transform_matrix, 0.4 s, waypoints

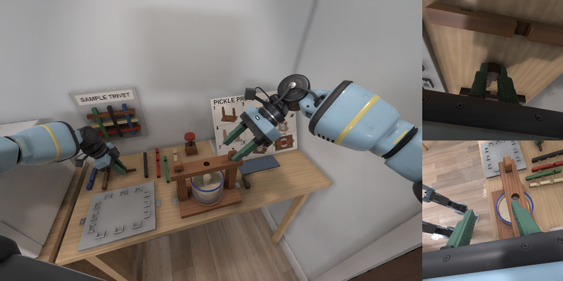R 512 38 272, -35 63 -69, 88 48 0, 59. L 548 502 20, 16 -30 -94, 89 45 1, 17. Base. Camera 160 19 592, 75 17 -64, 22 -98 0
right matrix: -0.330 0.878 -0.347 0.512 0.609 0.479 0.632 0.038 0.721 -0.003 -0.693 0.272; gripper: 0.059
left matrix: -0.422 0.892 0.159 0.548 0.841 0.451 -0.298 0.502 -0.338 0.008 -0.941 0.020; gripper: 0.017
base: 0.000 0.000 0.000

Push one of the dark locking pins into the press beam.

left matrix: -0.422 0.892 0.160 0.548 0.841 0.451 -0.297 0.502 -0.338 0.009 -0.941 0.060; gripper: 0.000
